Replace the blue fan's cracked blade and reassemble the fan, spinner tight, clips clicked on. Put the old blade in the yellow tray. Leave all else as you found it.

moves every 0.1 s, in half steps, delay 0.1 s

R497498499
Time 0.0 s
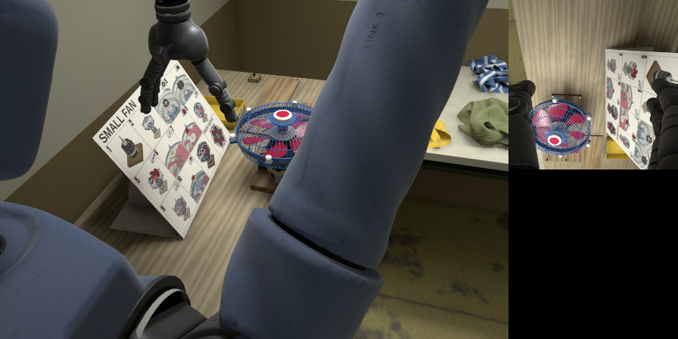C539 R464608434500600500406500533152t500408677i515590678m485590678e554505372

B500498501
B499494505
B498489510
B497484515
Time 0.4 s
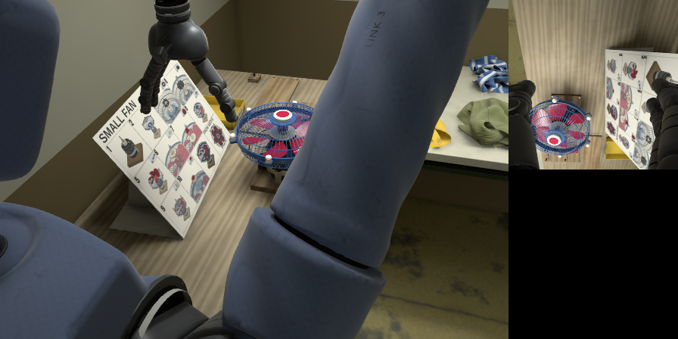C539 R464608433500600500405500531152t500408677i515590678m485590678e555505372

R498498496 B496478521
B495472526
B494466530
B494461534
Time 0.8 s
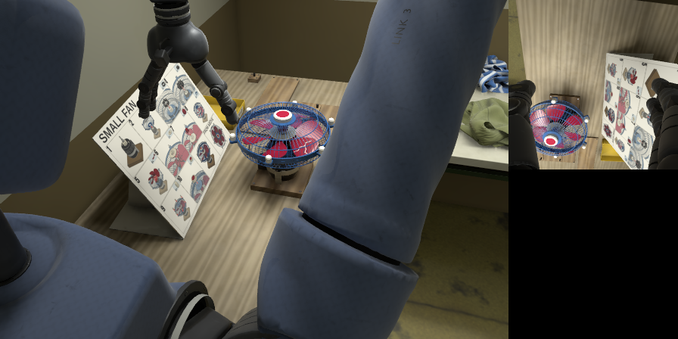C539 R465608429500600500403500524152t500408677i515590678m485590678e560505376

B493457538
B493453542
B493449545
B492446548
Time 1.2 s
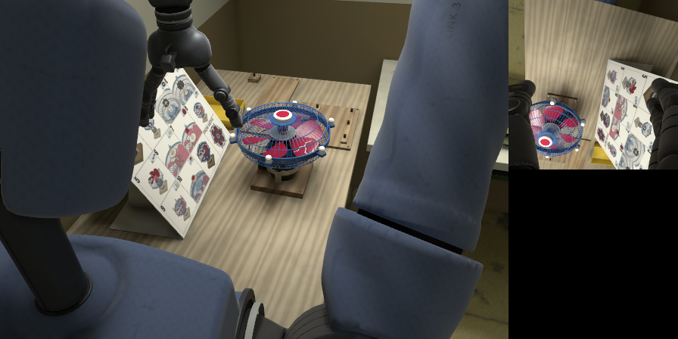C539 R466608424500600500401500512152t500408677i515590678m485590678e568505382

B491444551
B491440553
B491439554
B491438556
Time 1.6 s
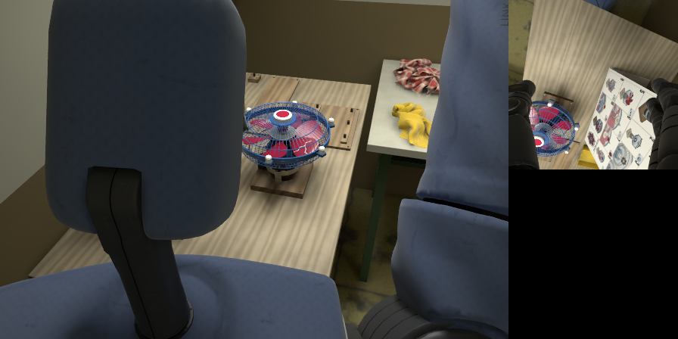C539 R470608416500600500400500497152t500408677i515590678m485590678e576505391

B491437557
B491436556
B491436556
B492438556
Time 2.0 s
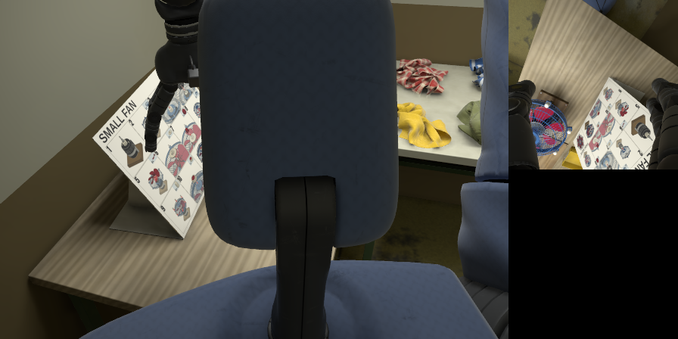C539 R474608410500600500402500480152t500408677i515590678m485590678e583505402

B492440554
B491442551
B491444550
B492447547
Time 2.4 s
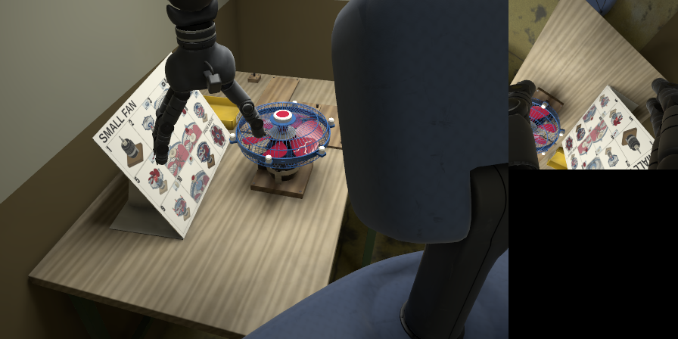C539 R479608404500600500406500465152t500408677i515590678m485590678e587505414

B493450544
B493455541
B494459537
B495463532
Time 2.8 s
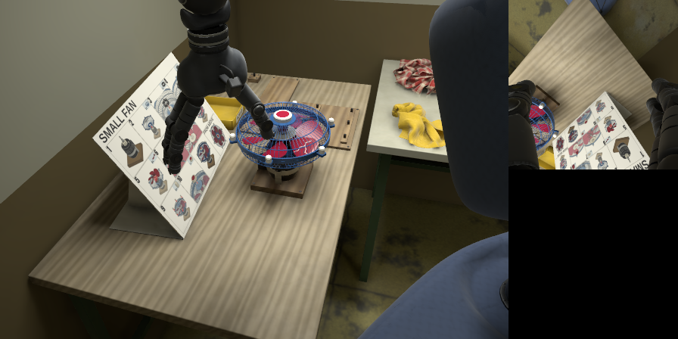C539 R483608400500600500411500454152t500408677i515590678m485590678e590505423

B495469527
B495475523
B496480519
B498485513
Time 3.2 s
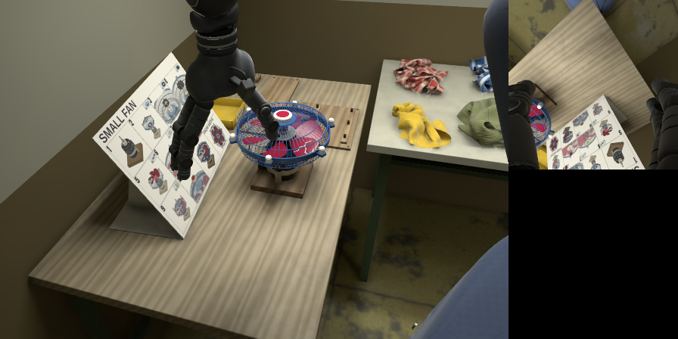C539 R486608398500600500415500448152t500408677i515590678m485590678e591505428

B499491507
hold
B500496503
B501491506
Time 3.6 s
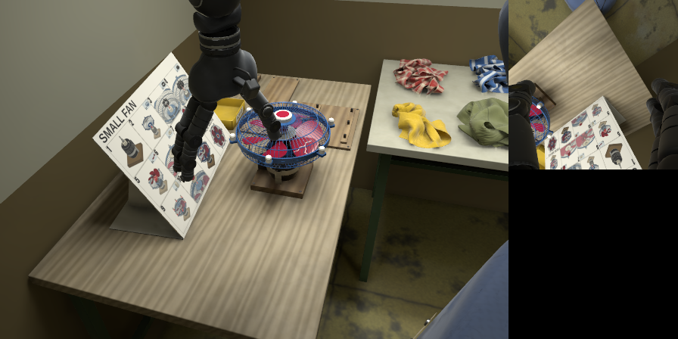C539 R487608398500600500415500447152t500408677i515590678m485590678e591505430

B501485510
B501480513
B502474516
B503468520
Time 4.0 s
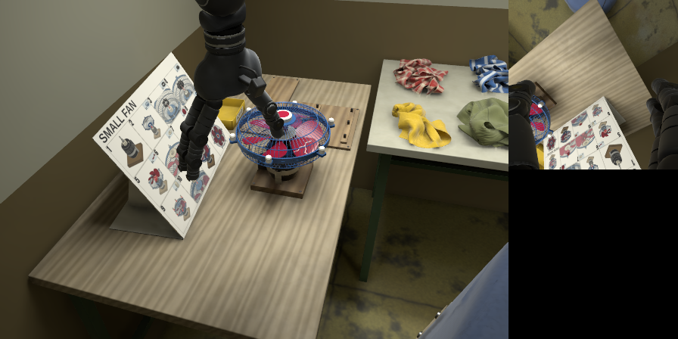C539 R490608400500600500417500444152t500408677i515590678m485590678e593505436

B503462523
B503458526
B504454529
B505450531
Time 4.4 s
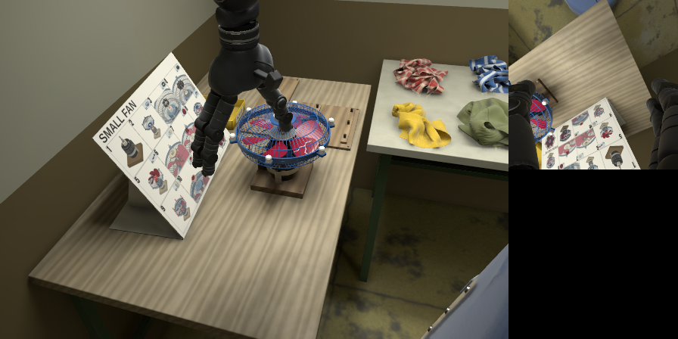C539 R496608404500600500422500437152t500408677i515590678m485590678e596505448

B505446533
B505444535
B505442536
B506439537
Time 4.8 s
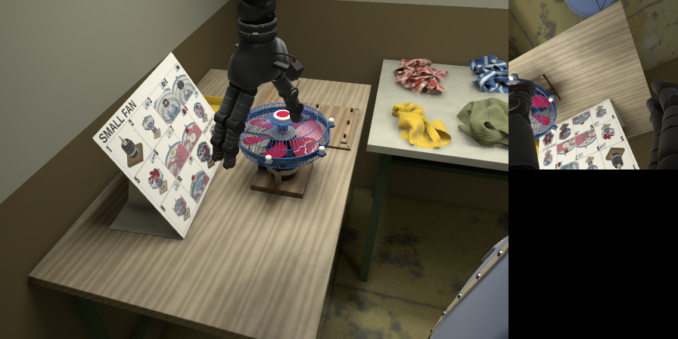C539 R503608411500600500429500430152t500408677i515590678m485590678e598505464

B506438539
B506437539
B506438538
B506439538
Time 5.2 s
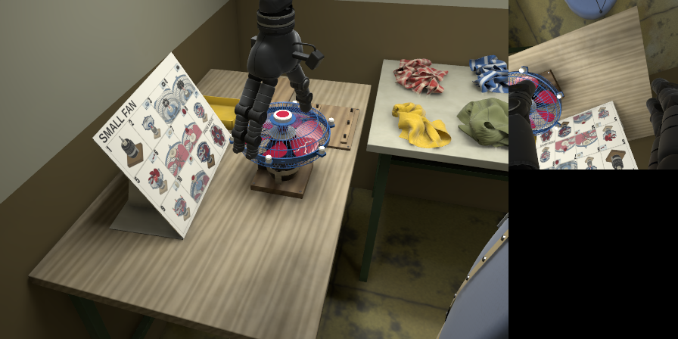C539 R510608419500600500437500422152t500408677i515590678m485590678e598505483

B506440537
B506441536
B505443535
B505447534
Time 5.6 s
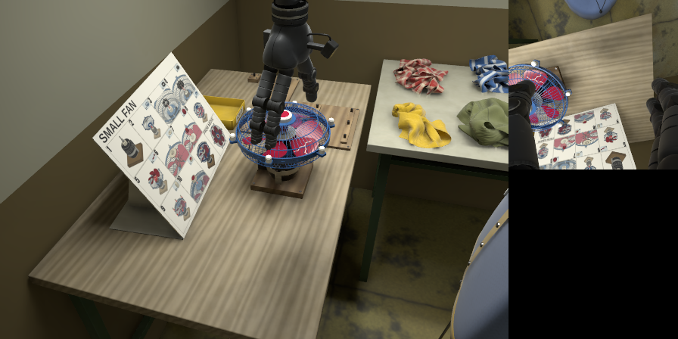C539 R515608427500600500446500416152t500408677i515590678m485590678e596505500

B505450531
B504454528
B503459526
B503463523
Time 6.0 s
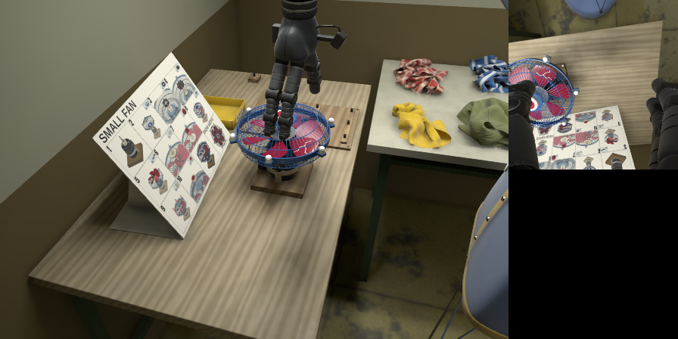C539 R519608434500600500453500411152t500408677i515590678m485590678e593505514

B503468519
B502474516
B502479513
B501485509
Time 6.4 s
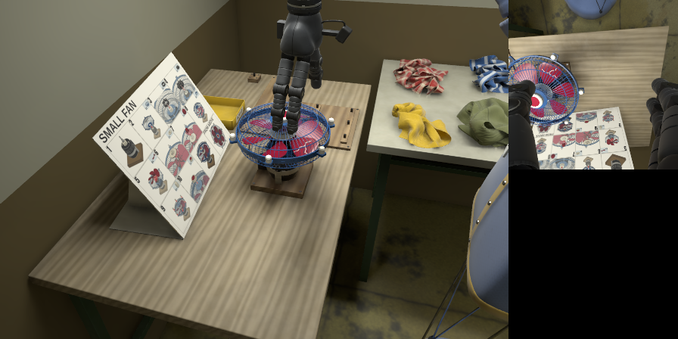C539 R521608439500600500458500409152t500408677i515590678m485590678e591505522

B500491506
hold
hold
hold
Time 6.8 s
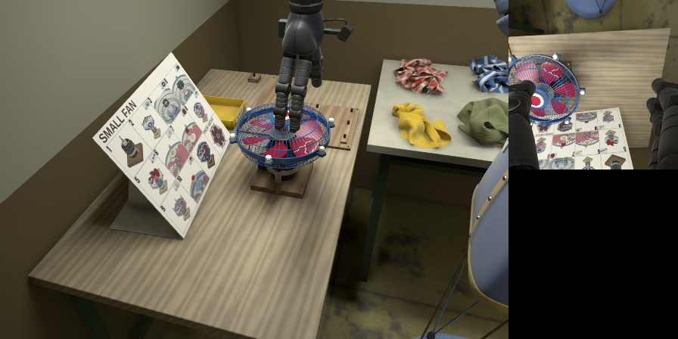C539 R522608439500600500459500409152t500408677i515590678m485590678e591505523

hold
hold
hold
hold
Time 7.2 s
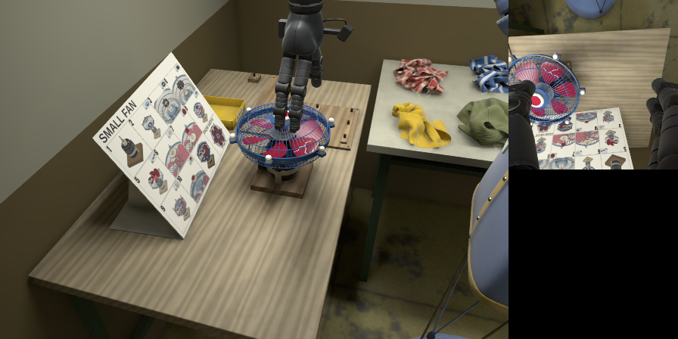C539 R522608440500600500459500409152t500408677i515590678m485590678e591505524

hold
R496502500t500506500i500494500m500494500
R491506508500498500500t500512500i500488500m500488500
R484512515498496501500t500511500i500489500m500489500
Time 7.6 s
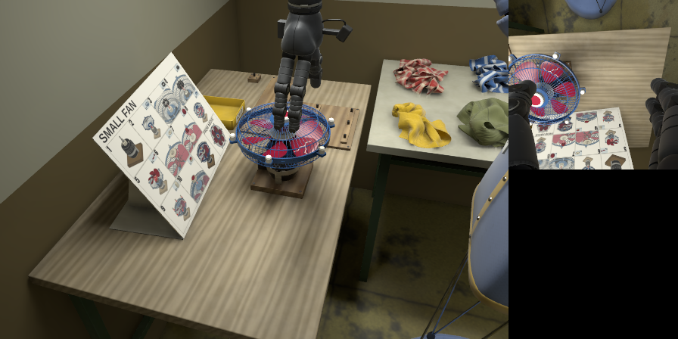C539 R521609440500600500459500409147t500414677i515584679m485584679e591506524

R479514519498496501500t500510499i500490499m500490499
R472520523498494501500t500507499i500490499m500490499
R467524526498494501500t500506500i500489500m500489500
R463526531498494501500t500506500i500488500m500488500e488520515
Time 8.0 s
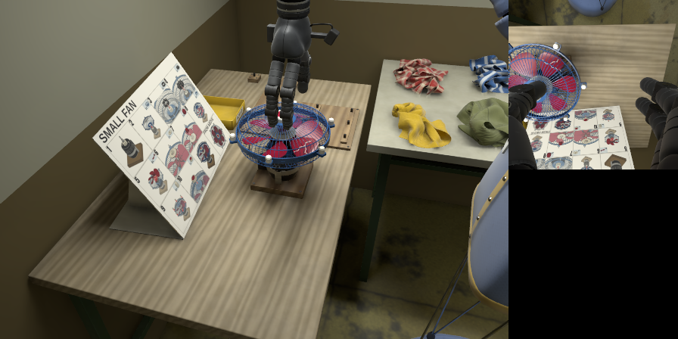C539 R515614446500600498463498407122t500425677i515570678m485570678e588510527

R462526534498492501500t500507500i500487500m500487500e490518514
R461526535498492501500t500508500i500488500m500488500e489522516
R461528535498492501500t500508500i500488500m500488500e488524518
R461530535499492503500t500508500i500488500m500488500
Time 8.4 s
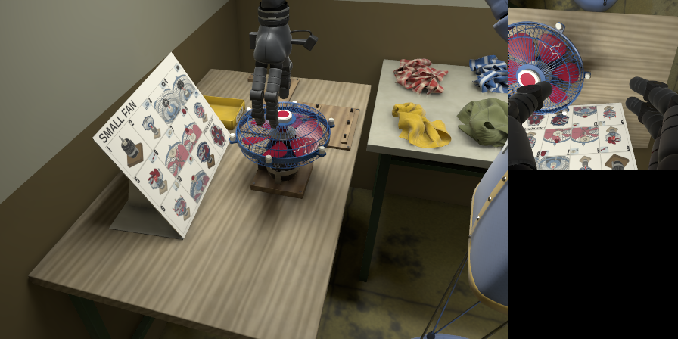C539 R506620454500600496469496405099t500434677i515556678m485556678e586514530

R461528535499494503500t500509500i500488500m500488500
R462528534497494502500t500509500i500488500m500488500
R461528532497492502500t500510500i500488500m500488500
R461528535499492503500t500509500i500488500m500488500e485520510
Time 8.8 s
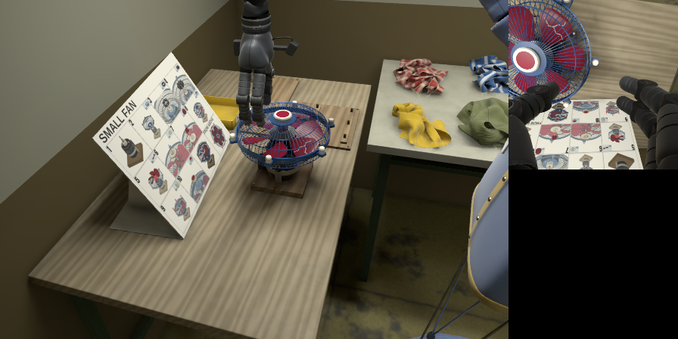C539 R497627462500600494474494404074t500445677i515541678m485541678e583519533

R460526533499494503500t500511500i500488500m500488500e485518507
R461528532499494503500t500512500i500488500m500488500e484522508
R462528534498492501500t500512500i500489500m500489500e485526510
R461528535498492501500t500512500i500495500m500495500e484524508
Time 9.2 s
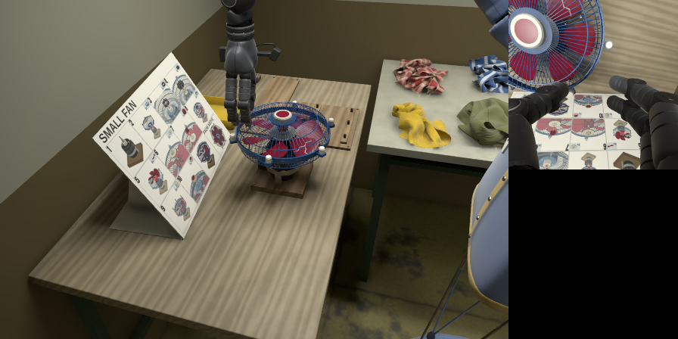C539 R489633469500600492479493402046t500459677i515527678m485527678e580523534

R461528535498492504500t500512500i500496500m500496500
R464526533499494503500t500512500
R468524528499494503500t500504499i500495499m500495499
R472522523499494503500t500515495i500486496m500486496
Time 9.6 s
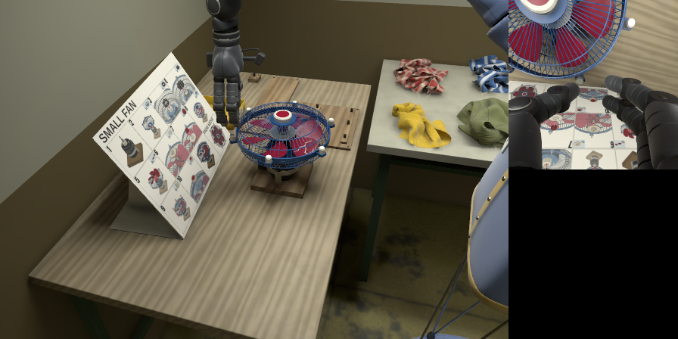C539 R480639477499600491484491402029t500472677i515523678m485523678e576528535

R479518519498496501500t500504499i500497499m500497499
R484512512t500515496i500491497m500491497
R490508506501498502500t500496502i500508502m500508502
R497504502t500496502
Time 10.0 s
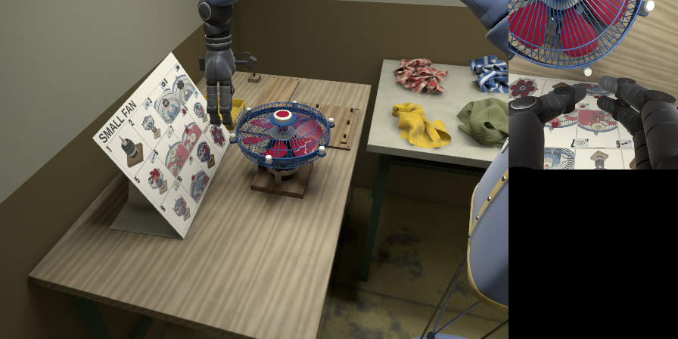C539 R476643480499599490487490401010t500482674i515515676m485515676e574531536

hold
hold
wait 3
R501496494
hold
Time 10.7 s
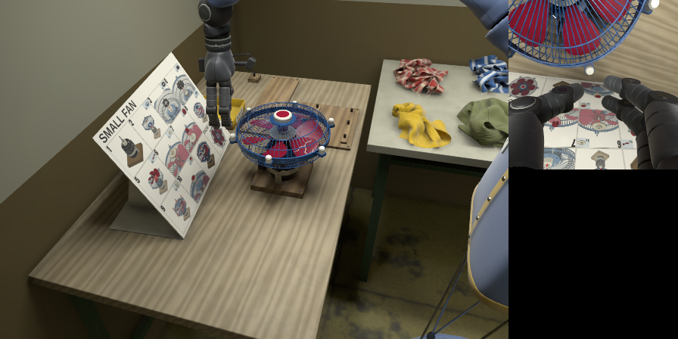C539 R476643481499600490487490401025t500476676i515523678m485523678e574531536

R501496494
R502496496
hold
hold
R504510500e499508506
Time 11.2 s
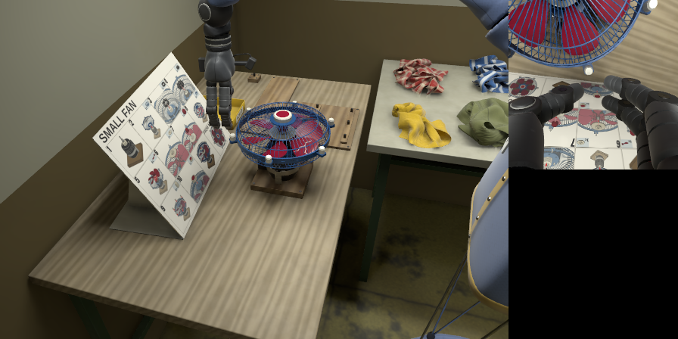C539 R476643480499600490487490401025t500476676i515523678m485523678e574530536

R510524501e498514511
R511532502e498520516
R511532502498500501500e499522517
R511532502
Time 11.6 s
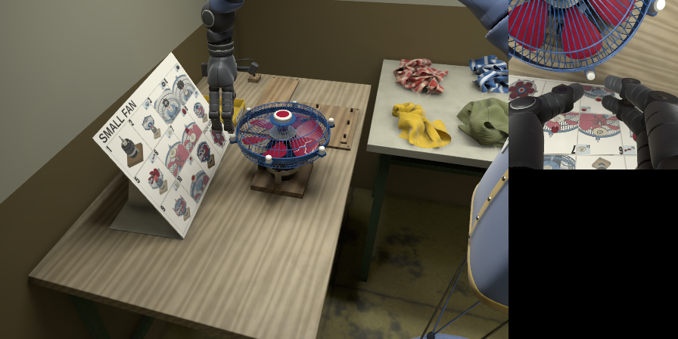C539 R478648481499599490487490401025t500476676i515523678m485523678e574533538

R510530501
R505526497
R502522496
R501512497
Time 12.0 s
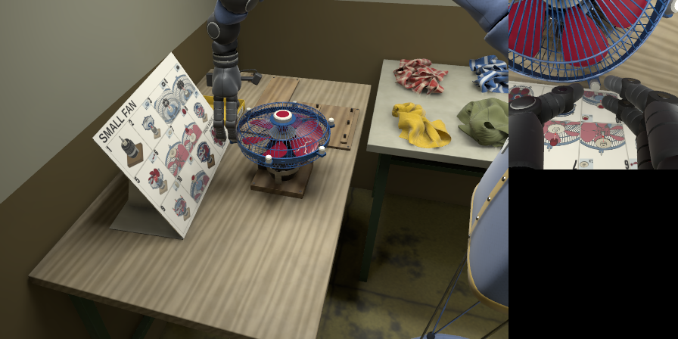C539 R479655481498599489487489401025t500476676i515523678m485523678e574537540

hold
hold
hold
Rt500499501
Rt500503500i500497500m500497500
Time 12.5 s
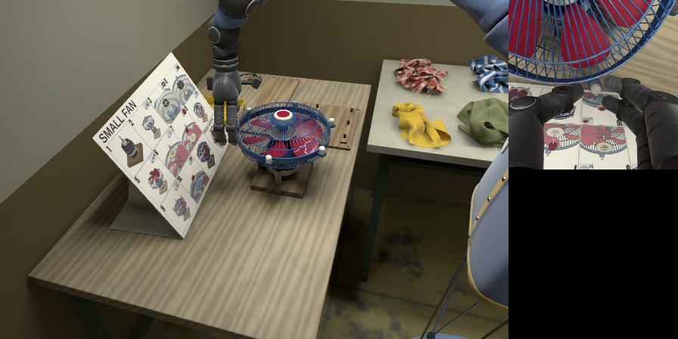C539 R479656481498599489487489401025t500475677i515523678m485523678e574537541

Rt500504500i500496500m500496500
Rt500505500i500496500m500496500
Rt500504500i500496500m500496500
Rt500504500i500496500m500496500
Rt500505500i500496500m500496500
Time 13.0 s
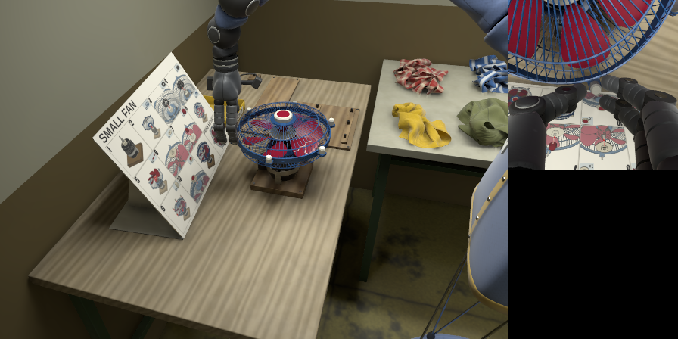C539 R479656482498599489487489401015t500481676i515519678m485519678e574537541

Ri500496500m500496500
Rt500504500i500495500m500496500
Rt500505500i500501500m500496500
Rt500499500i500501500m500496500
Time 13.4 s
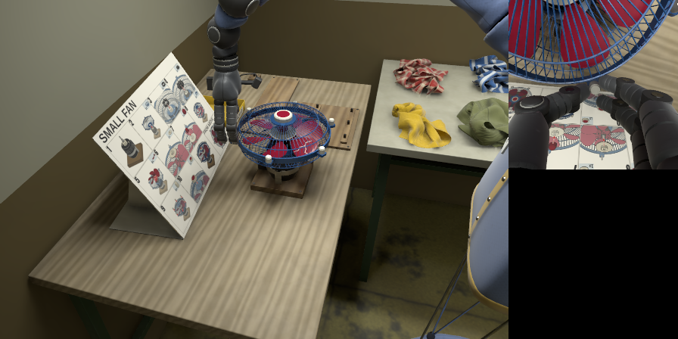C539 R479656481498599489487489401008t500485677i515516679m485514678e574537541

Rm500496500
Rm500496500
Rm500495500
Rt500508497i500493498m500496498
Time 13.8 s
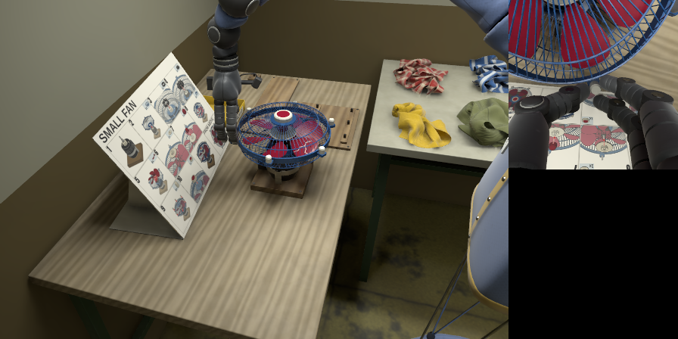C539 R479656482498599489487489401007t500484677i515518678m485510678e574537541

Rt500523489i500481492m500485492
Rt500534480i500472486m500477486
Rt500532480i500471485m500479488
Rt500533479i500467483m500481489
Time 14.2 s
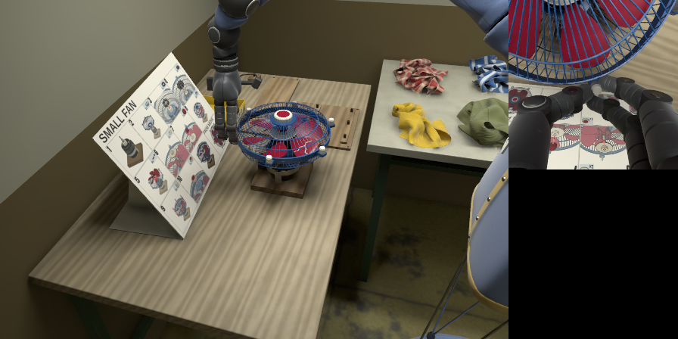C539 R479656482498599489487489401000t500490674i515517678m485499673e574537541

Rt500532480m500483490
Ri500467483m500483490
hold
hold
